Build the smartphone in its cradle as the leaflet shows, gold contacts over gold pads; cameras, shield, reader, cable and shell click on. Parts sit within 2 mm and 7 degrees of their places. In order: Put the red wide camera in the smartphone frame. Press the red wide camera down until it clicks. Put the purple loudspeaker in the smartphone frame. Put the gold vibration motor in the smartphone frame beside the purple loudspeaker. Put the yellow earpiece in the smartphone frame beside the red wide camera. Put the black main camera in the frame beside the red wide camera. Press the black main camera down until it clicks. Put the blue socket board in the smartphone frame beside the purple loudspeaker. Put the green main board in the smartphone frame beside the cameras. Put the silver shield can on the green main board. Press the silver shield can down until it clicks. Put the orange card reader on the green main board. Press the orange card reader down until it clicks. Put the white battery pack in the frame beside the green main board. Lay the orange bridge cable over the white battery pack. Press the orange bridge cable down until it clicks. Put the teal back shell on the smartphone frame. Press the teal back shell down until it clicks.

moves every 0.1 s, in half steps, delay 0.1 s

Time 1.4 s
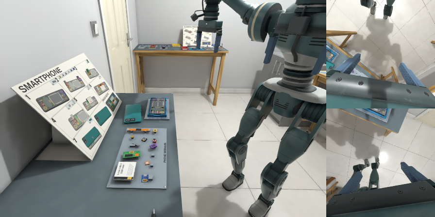C530 R557540460500600500447500585110e579470529 L589533358501600500553500415110e655488324

hold
B503500497
B511500488
B523500476
B536500463
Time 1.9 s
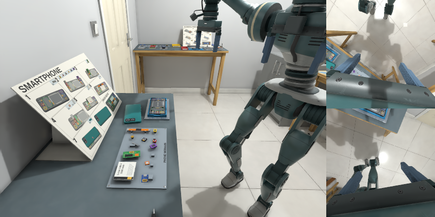C530 R554539461500600500450500587110e578470530 L583533359500600500550500413110e647488323

B546499453
B555499443
B561498436
B566498431
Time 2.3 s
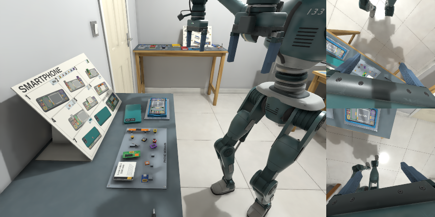C530 R539540469500600500465500594110e574470533 L551533363501600500536500407110e609488317

B568497429
B568497428
B566497430
B563497434
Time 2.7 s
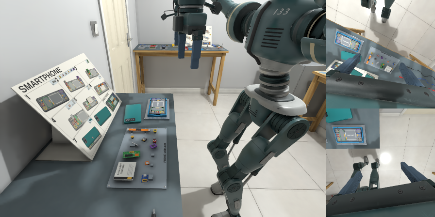C530 R521540483500600500485501599110e569470538 L511533377501600500516500401110e559488320

B557498441
B550499448
B540499458
B529500469
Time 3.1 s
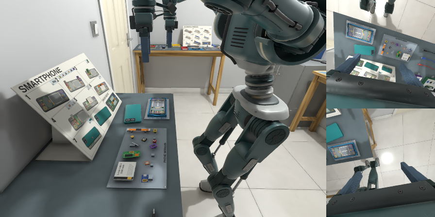C530 R509540495501600499500501600110e565470543 L484533392501600500500500400110e522488329

B518500481
hold
hold
hold
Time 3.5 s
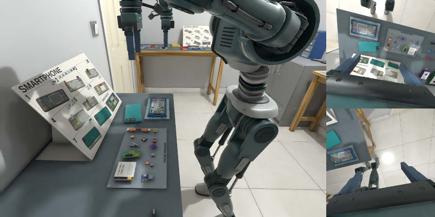C530 R507540498500600499503501600110e565470544 L478533396501600500497500400110e514488331

hold
hold
hold
hold
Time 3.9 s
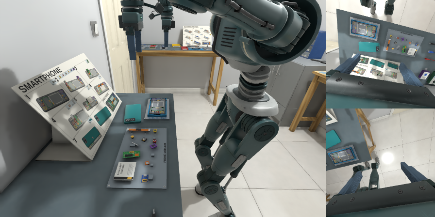C530 R508540498500600500503500600110e565470544 L479533396501600500497500400110e515488331

L506522489500484500460
L511548476500468500460
L518572463500452500460
L522584456500442500460
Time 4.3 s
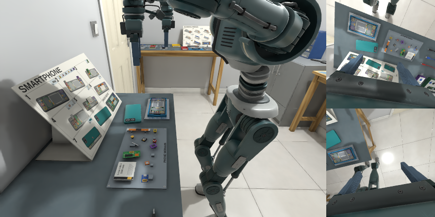C530 R508540498500600500503500600110e565470544 L481542392501600500517500401088e516491326

L524592454500436500460
L524592454500434500460
L524592454500434500460e528530457
L524592454500436500460
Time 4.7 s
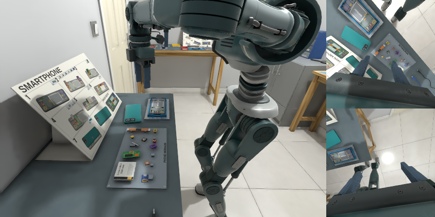C530 R508540498500600499503500600110e565470544 L486561382501600500560499420052e521499316

L524592454500436500500
L524590454500436500500
L525590452502436500500
L522590454502436500500
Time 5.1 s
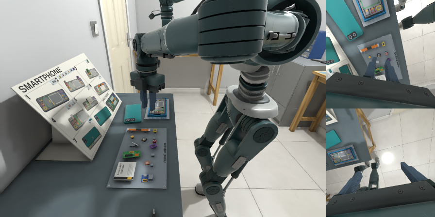C530 R508540498500600499503501600110e565470544 L491580372501600500589500455021e527507309

L521588458500440500500
L518582463500446500500
L511566478500468500500
L506552489e497514503
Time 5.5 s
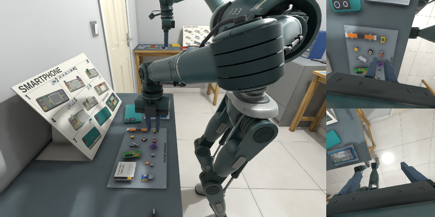C530 R508540498500600500503500600110e565470544 L495597365501600500599499489021e532514305

L500528498
L500510500500500502500
hold
hold
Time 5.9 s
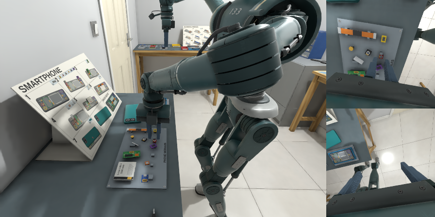C530 R508540498500600500503500600110e565470544 L495601364500600500600500490021e531515306

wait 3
L500514500500500498500
L498526500
L498528498500502498500
L500520498
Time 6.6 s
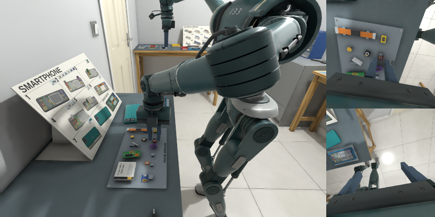C530 R508540498500600500503500600110e565470544 L495603364501600500600499490021e530516307

L502512500
hold
hold
L498500500500500500489
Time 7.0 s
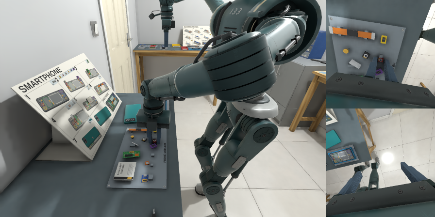C530 R508540498500600500503500600110e565470544 L495606364501600500599499489021e530517307

hold
hold
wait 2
L502500500500500500497
hold
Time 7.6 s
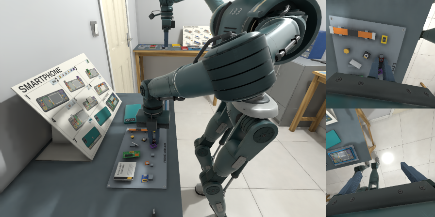C530 R508540498500600500503500600110e565470544 L495606364501600500599499489012e530517307

hold
hold
L500490500
L498480500
L498466500
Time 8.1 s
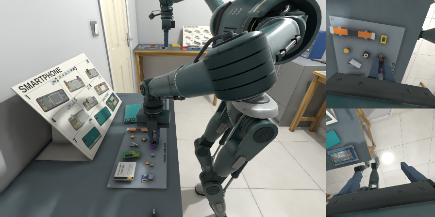C530 R508540498500600500503500600110e565470544 L495605364501600500599499489012e530517307

L500458502500502500500
L500456518500516500500
L500464537500532500500
L502480558498552500500
